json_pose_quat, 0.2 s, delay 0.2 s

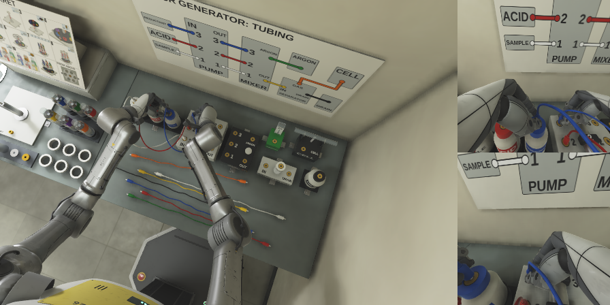R 730 122 88, 2 60 -80, 99 -13 -8, 1, tips 16 35 135, 18 57 136, 7 49 67, -11 46 60. L 684 215 157, 17 -56 -81, -96 -27 -2, 0, tips 17 -40 134, 18 -61 136, 7 -49 67, -11 -47 60. Base. Camera 372 -164 1231, 22 8 -97, 35 -94 0
{"right": {"position": [0.730, 0.122, 0.088], "rotation": [0.234, -0.722, -0.616, -0.211], "gripper": 0.001, "thumb": [0.016, 0.035, 0.135], "index": [0.018, 0.057, 0.136], "middle": [0.007, 0.049, 0.067], "ring": [-0.011, 0.046, 0.060]}, "left": {"position": [0.684, 0.215, 0.157], "rotation": [0.177, 0.755, -0.579, 0.250], "gripper": 0.000, "thumb": [0.017, -0.040, 0.134], "index": [0.018, -0.061, 0.136], "middle": [0.007, -0.049, 0.067], "ring": [-0.011, -0.047, 0.060]}, "base": [0.000, 0.000, 0.000]}

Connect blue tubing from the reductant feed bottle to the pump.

{"right": {"position": [0.730, 0.121, 0.079], "rotation": [0.234, -0.723, -0.616, -0.209], "gripper": 0.000, "thumb": [0.021, 0.076, 0.116], "index": [0.025, 0.020, 0.116], "middle": [0.007, 0.048, 0.068], "ring": [-0.011, 0.046, 0.061]}, "left": {"position": [0.684, 0.215, 0.146], "rotation": [0.178, 0.756, -0.579, 0.248], "gripper": 0.001, "thumb": [0.021, -0.075, 0.117], "index": [0.024, -0.026, 0.117], "ring": [-0.011, -0.046, 0.060]}}
